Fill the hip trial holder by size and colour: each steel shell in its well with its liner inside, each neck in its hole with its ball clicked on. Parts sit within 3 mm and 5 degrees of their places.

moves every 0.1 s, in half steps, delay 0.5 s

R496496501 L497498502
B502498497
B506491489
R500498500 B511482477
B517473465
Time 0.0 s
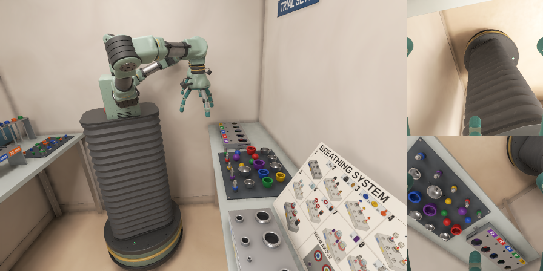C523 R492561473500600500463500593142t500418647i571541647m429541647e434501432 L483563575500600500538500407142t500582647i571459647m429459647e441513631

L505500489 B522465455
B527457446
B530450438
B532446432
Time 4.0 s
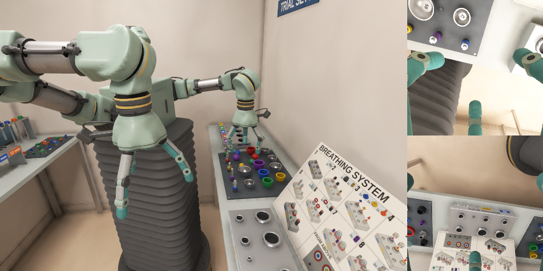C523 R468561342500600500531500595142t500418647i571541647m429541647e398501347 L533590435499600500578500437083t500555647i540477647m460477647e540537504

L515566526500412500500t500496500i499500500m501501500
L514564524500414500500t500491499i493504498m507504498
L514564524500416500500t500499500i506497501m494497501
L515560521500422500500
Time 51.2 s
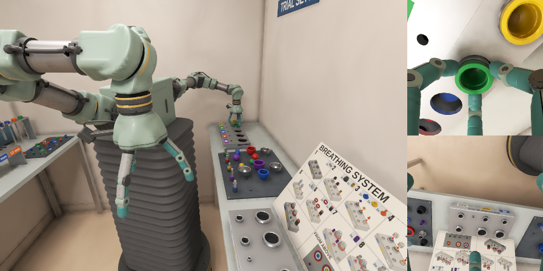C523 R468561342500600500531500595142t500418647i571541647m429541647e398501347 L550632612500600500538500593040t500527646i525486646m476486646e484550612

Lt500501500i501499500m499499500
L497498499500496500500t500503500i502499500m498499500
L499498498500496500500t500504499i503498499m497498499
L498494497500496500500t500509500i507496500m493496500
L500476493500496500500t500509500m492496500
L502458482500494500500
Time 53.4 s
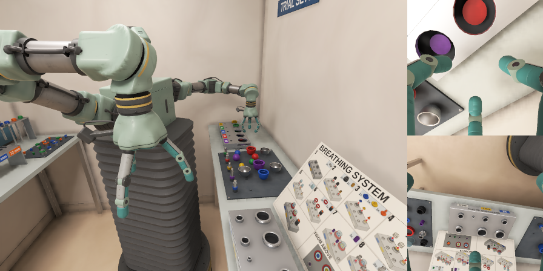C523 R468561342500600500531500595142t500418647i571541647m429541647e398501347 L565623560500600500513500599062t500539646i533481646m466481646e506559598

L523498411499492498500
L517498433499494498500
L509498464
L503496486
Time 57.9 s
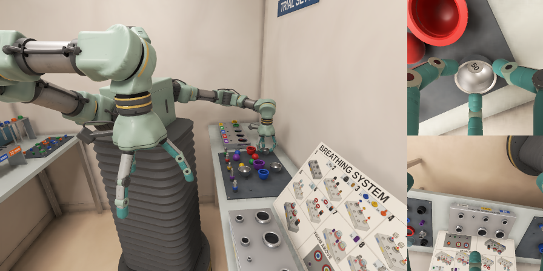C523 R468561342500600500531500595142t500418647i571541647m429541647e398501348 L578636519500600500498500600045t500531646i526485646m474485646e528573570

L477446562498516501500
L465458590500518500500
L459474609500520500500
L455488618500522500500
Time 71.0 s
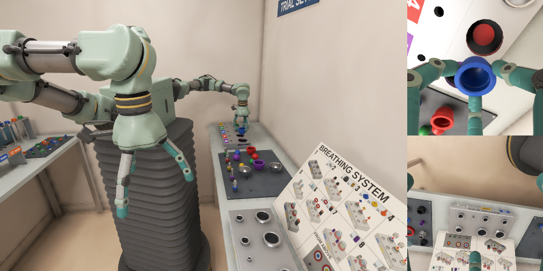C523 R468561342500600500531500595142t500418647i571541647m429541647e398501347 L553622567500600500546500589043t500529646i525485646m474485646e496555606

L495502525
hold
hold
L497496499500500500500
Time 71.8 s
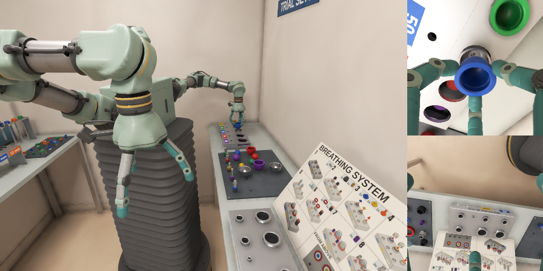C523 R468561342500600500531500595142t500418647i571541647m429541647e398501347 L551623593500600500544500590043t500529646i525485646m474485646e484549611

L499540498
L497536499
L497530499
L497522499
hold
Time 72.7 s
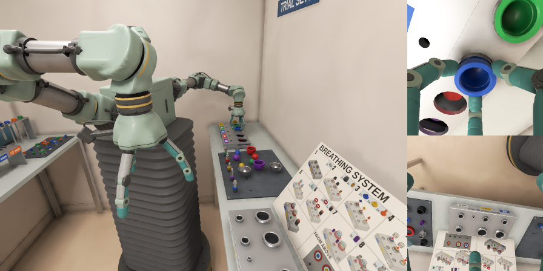C523 R468561342500600500531500595142t500418647i571541647m429541647e398501347 L551631593500600500544500590043t500529646i525485646m474485646e485551611

hold
L499496498
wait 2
L497498499t500494498i492504497m508505497
L497498499500498500500t500501500i499500500m501500500
L497498499500496500500t500501500i501499500m499499500
Lt500502500i502499500m498499500
L497498499500496500500t500503500i503498500m497498500
L499494498500496500500t500508500i508496500m493496500
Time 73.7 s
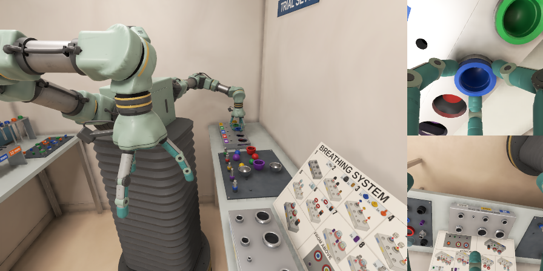C523 R468561342500600500531500595142t500418647i571541647m429541647e398501347 L551632593500600500544500590044t500529646i525485646m474485646e486551611

L500476493500496500500t500508500i508496500
L503456483500496500500t500506500m495497500
L509448450500494500500
L517452415500494500500
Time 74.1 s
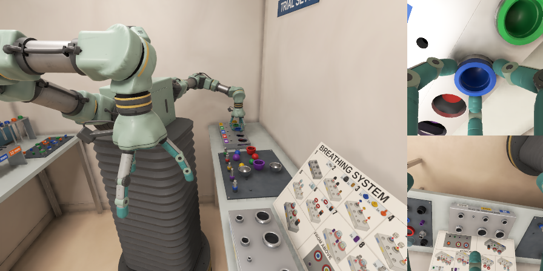C523 R468561342500600500531500595142t500418647i571541647m429541647e398501347 L551632593500600500542500591049t500532646i527484646m472484646e486551611

L524468386500494500500
L528482379500494500500
L528492376500492500500e574528459
L528496376500492500500e575526453
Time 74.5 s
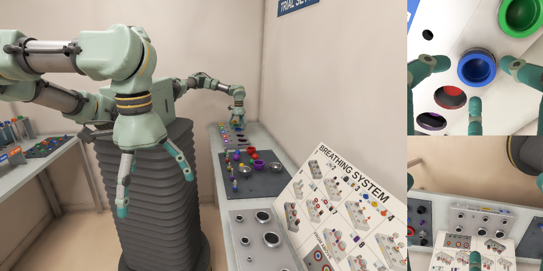C523 R468561342500600500531500595142t500418647i571541647m429541647e398501347 L551628591500600500539500592065t500540646i535480646m465480646e486551611

L527496377499492498500e579530443
L526498375500494500500e579534435
L527498377498494501500t500501500e581532427
L527498377500494500500e579524424
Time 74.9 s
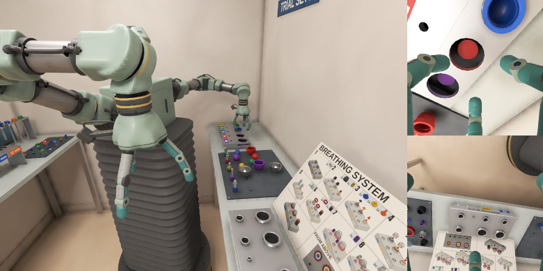C523 R468561342500600500531500595142t500418647i571541647m429541647e398501347 L556623571500600500536500593066t500541646i536480646m465480646e494554607

L527498377499492498500
L527496377499492498500
L528496376500492500500
L527496377500494500500
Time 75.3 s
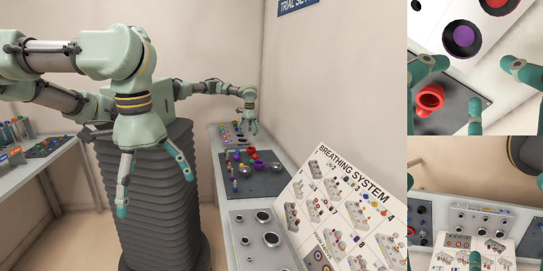C523 R468561342500600500531500595142t500418647i571541647m429541647e398501347 L561622548500600500531500595066t500541646i536480646m465480646e507560597

L528498376500494500500
L528498379499494498500
L527498377499492498500
L528496379499492498500
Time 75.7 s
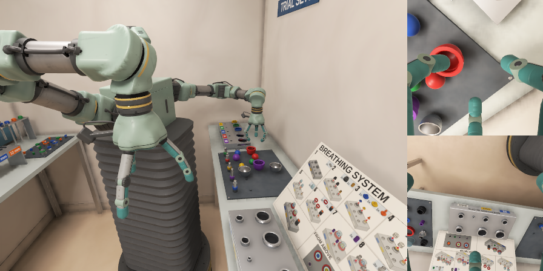C523 R468561342500600500531500595142t500418647i571541647m429541647e398501347 L567622526500600500527500596066t500541646i536479646m465480646e521564583

L526496382500494500500
L524496391500494500500
L519496409
L515498434499496498500
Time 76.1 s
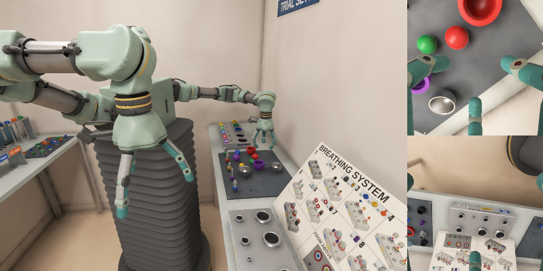C523 R468561342500600500531500595142t500418647i571541647m429541647e398501347 L572622503500600500523500597066t500541646i536479646m465480646e533566564

L507498464
hold
hold
L499498503
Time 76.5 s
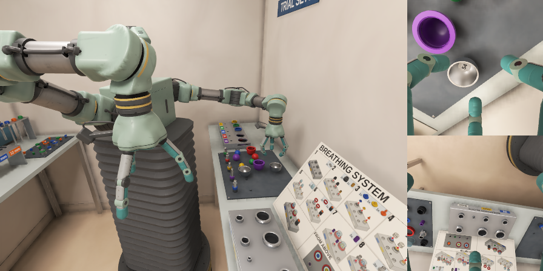C523 R468561342500600500531500595142t500418647i571541647m429541647e397501347 L577622482499600500518500598066t500541646i536479646m465480646e540566544

hold
hold
hold
hold
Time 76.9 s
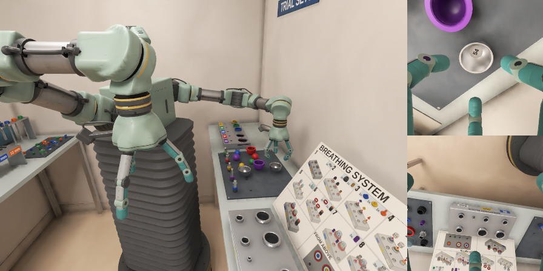C523 R468561342500600500531500595142t500418647i571541647m429541647e397501348 L579622475500600500517500599066t500541646i536479646m465480646e541566534

L498496504
L497498507
hold
hold
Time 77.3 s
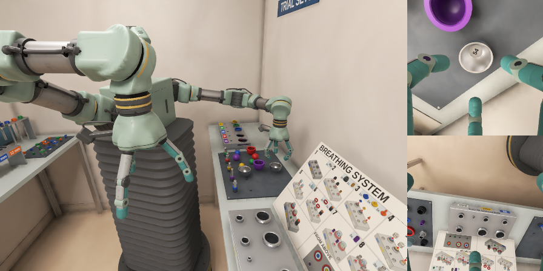C523 R468561342500600500531500595142t500418647i571541647m429541647e397501348 L579622475500600500517500598066t500541646i536479646m465480646e541566534

hold
L499516503
L499534503
L498550501
L498552501
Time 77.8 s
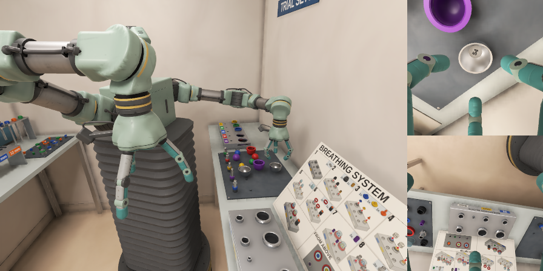C523 R468561342500600500531500595142t500418647i571541647m429541647e397501347 L579622475500600500517500598066t500541646i536479646m465480646e541566535

L497546502
L497534502
L498518504
L499506503
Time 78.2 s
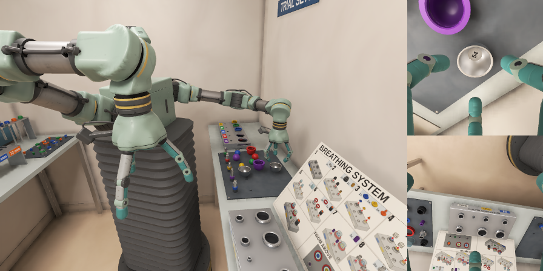C523 R468561342500600500531500595142t500418647i571541647m429541647e397501347 L579626475500600500517500598066t500541646i536479646m465480646e541568535

hold
hold
hold
Lt500496500i496502500m504502500
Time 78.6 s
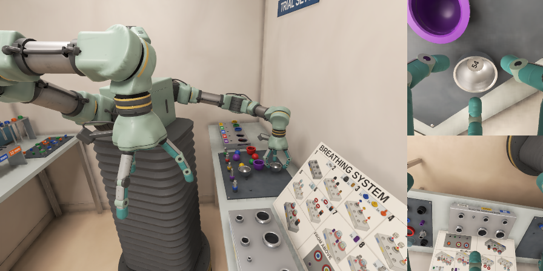C523 R468561342500600500531500595142t500418647i571541647m429541647e397501347 L579634475500600500517500598066t500541646i536479646m465480646e539573534

hold
Li496502500
Lt500496500i496502500m504502500
Li496502500
Lt500496500i496502500m504502500
Lt500496500i496502500m503502500
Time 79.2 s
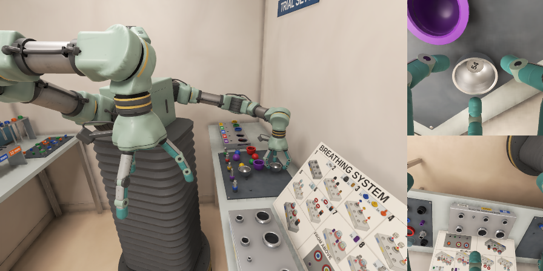C523 R468561342500600500531500595142t500418647i571541647m429541647e397501347 L579635475500600500517500598065t500541646i535480646m465480646e539574534

Li501500500m503502500
Lt500498500i496503499m504502499
Lt500493498i489506497m510506497
Lt500488496i483510493m516509494
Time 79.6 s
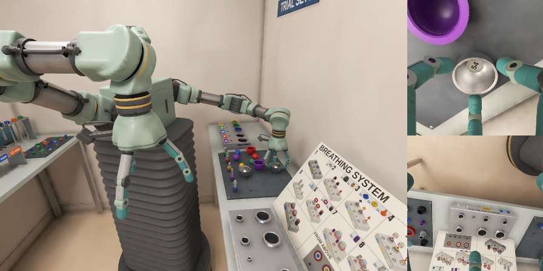C523 R468561342500600500531500595142t500418647i571541647m429541647e397501347 L579635475500600500517500598054t500535646i530482646m470483646e539574534

Li483509494m516509494
L497488502i484509494
L497472502500502500500
L495454513500504500500
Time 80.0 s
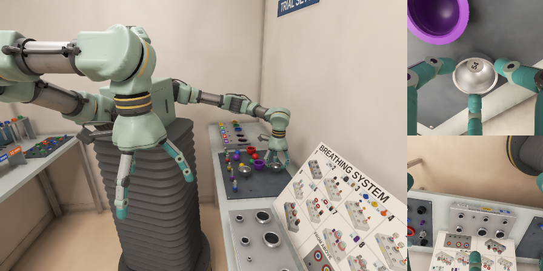C523 R468561342500600500531500595142t500418647i571541647m429541647e397501347 L579635475500600500517500598051t500534646i529483646m472483646e539574534

L491440533500508500500
L482440561500508500500
L473452591498510501500
L466470613498512501500
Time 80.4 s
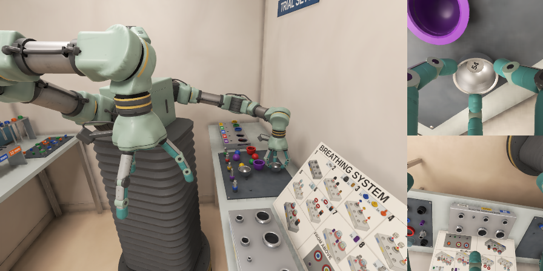C523 R468561342500600500531500595142t500418647i571541647m429541647e397501347 L579634475500600500517500598048t500533646i527484646m472484646e539574534

L466484623500512500500
L464494624500512500500
L464498624500512500500
L464498624501512502500
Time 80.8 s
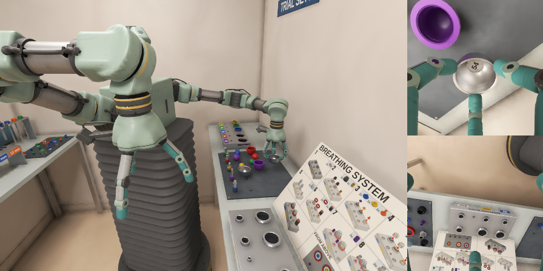C523 R468561341500600500531500595142t500418647i571541647m429541647e397501348 L577625482500600500522500598048t500533646i527484646m472484646e540568540

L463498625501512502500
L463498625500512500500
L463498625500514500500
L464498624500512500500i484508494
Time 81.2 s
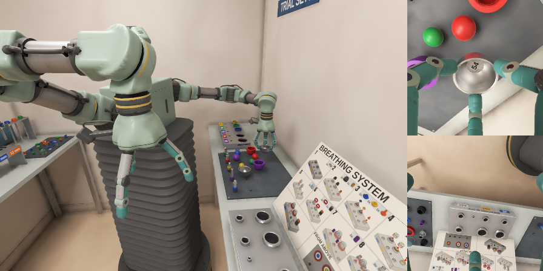C523 R468561342500600500531500595142t500418647i571541647m429541647e397501347 L571622503501600500529500596048t500533646i527484646m472484646e534566561

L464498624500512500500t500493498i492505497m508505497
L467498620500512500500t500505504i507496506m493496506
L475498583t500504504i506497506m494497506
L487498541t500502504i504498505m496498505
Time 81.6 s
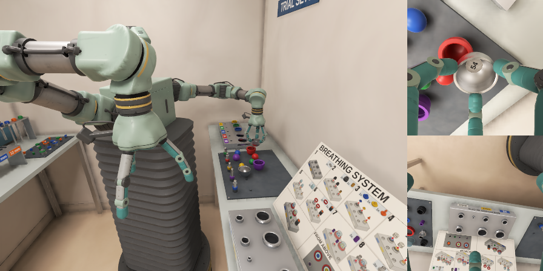C523 R468561342500600500531500595142t500418647i571541647m429541647e397501347 L565622526500600500536500593034t500527644i521488644m479488644e523563581

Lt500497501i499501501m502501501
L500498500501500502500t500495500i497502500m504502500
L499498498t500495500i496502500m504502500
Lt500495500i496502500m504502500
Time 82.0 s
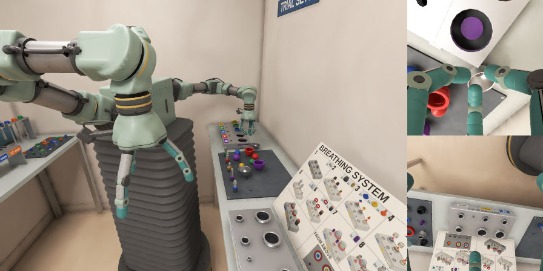C523 R468561342500600500531500595142t500418647i571541647m429541647e398501347 L558622548501600499543500590023t500523645i515491644m485491644e509559596

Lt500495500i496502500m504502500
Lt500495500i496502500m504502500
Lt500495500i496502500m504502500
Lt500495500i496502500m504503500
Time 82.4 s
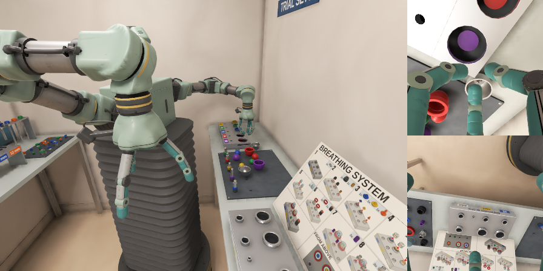C523 R468561342500600500531500595142t500418647i571541647m429541647e398501347 L558622551500600500544500590022t500521646i515491646m485491646e506558599

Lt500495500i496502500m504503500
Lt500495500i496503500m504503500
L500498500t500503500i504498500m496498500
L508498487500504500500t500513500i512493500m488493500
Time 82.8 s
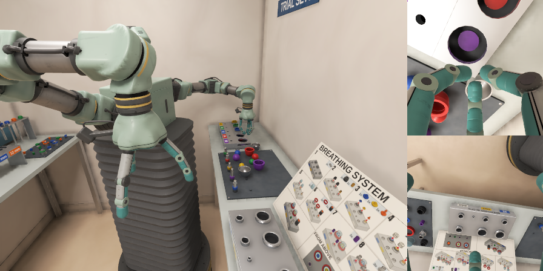C523 R468561342500600500531500595142t500418647i571541647m429541647e398501347 L558622551500600500544500590011t500514647i511494646m489493647e506558599

L521500471500508500500t500521500i519489500m481489500
L537504452500512500500t500525500i523487500m477487500
L548506440500514500500t500520500i519489500m481489500
L545506442500514500500
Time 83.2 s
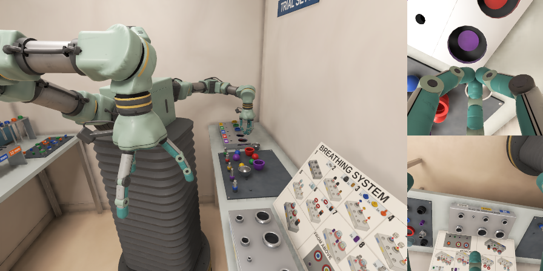C523 R468561342500600500531500595142t500418647i571541647m429541647e398501347 L558622551500600500544500590001t500509647i507496647m493496647e506558599

L535502452501512497500
L519500472
hold
L500498500500500500500
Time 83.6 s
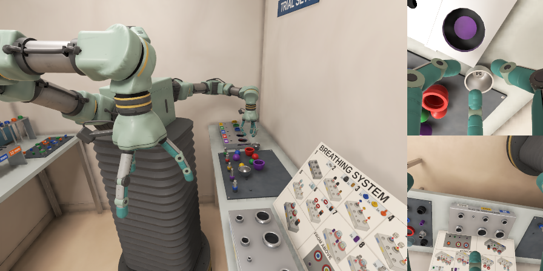C523 R468561342500600500531500595142t500418647i571541647m429541647e398501347 L562623545500600500549500587049t500533647i527484647m473485647e510560595

hold
L498498501
hold
hold
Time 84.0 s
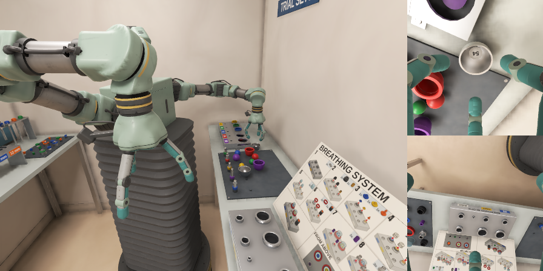C523 R468561342500600500531500595142t500418647i571541647m429541647e398501347 L569624537500600500554500584067t500541647i536479647m464480647e518562587

hold
L497498499
hold
hold
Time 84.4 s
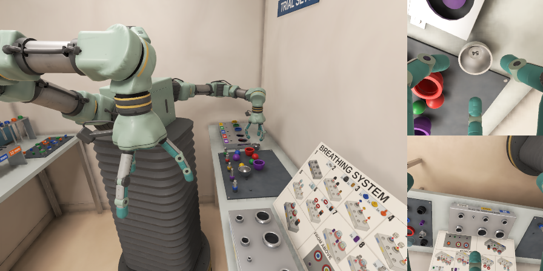C523 R468561342500600500531500595142t500418647i571541647m429541647e398501347 L569624537500600500554500584067t500541647i536479647m464480647e519562587

L498516501
L498534501
L498550501
L498552501
L500544500
L498532501
L498516501
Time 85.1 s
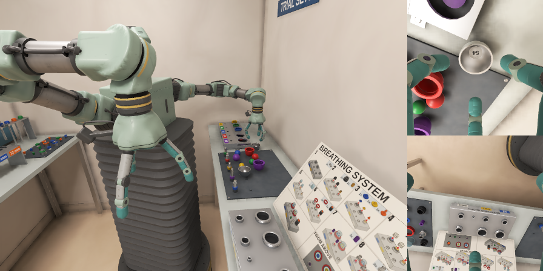C523 R468561342500600500531500595142t500418647i571541647m429541647e398501347 L569625537500600500554500584067t500541647i536479647m464480647e519562587

L498506501
hold
hold
hold
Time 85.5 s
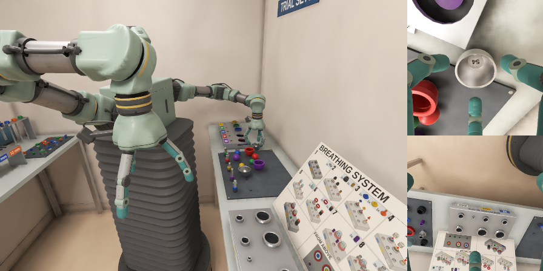C523 R468561342500600500531500595142t500418647i571541647m429541647e398501347 L569634537500600500554500584067t500541647i536479647m464480647e518567586

Lt500494500i495502500m505502500
hold
Lt500494500i496503500m505503500
Lt500494500i496503500m505503500
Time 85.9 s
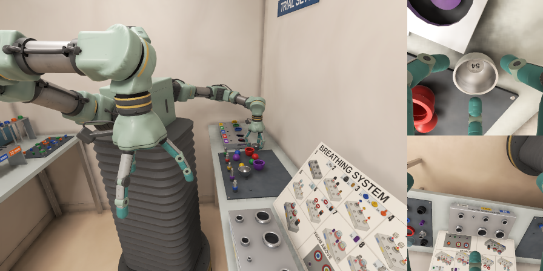C523 R468561342500600500531500595142t500418647i571541647m429541647e398501347 L569637537500600500554500584067t500541647i536479647m464480647e518568585

Lt500494500i496503500m505503500
Lt500499500i495503500m505503500
Lt500498499i499501499m502501499
Lt500492497i493504497m507504497
Lt500487496i487507495m514508495
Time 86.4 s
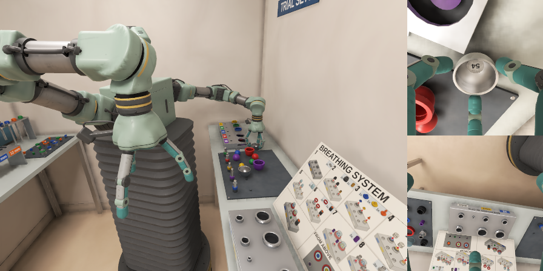C523 R468561342500600500531500595142t500418647i571541647m429541647e398501347 L569637537500600500554500584056t500535647i532482647m469482647e518568585

Lt500484495i482510494m517510493
L498488501i483510494m517511493
L498472501t500486495
L496454508
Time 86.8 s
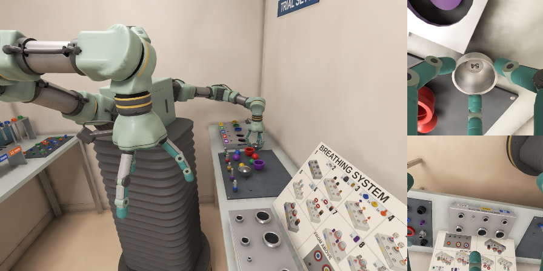C523 R468561342500600500531500595142t500418647i571541647m429541647e398501347 L569637537500600500554500584051t500533647i530483647m471483647e518568585

L490438517500498500500
L478438542
L464450571
L453470598500498500500
L447484610
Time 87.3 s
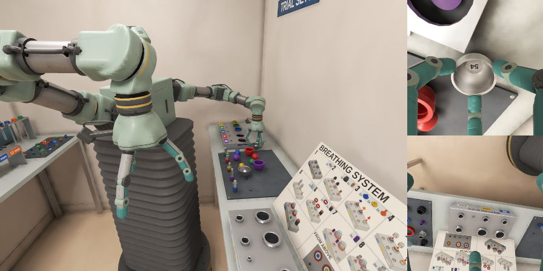C523 R468561342500600500531500595142t500418647i571541647m429541647e398501347 L569635537500600500554500584048t500531646i529484646m472484646e518567586

L447494610498496501500
L448498604
L455502590
L464504571
